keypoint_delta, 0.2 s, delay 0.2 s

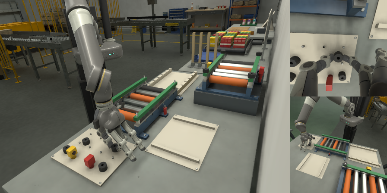R -162 506 585, 5 100 -3, 84 -6 -54, 21, tips 0 -24 175, 30 113 166, 0 20 176, -30 113 166. Base. Camera 538, -4 45 89, 100 8 0

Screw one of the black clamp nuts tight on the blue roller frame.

R509431517513500492488502508t500520492i500487508m500472487r500489507
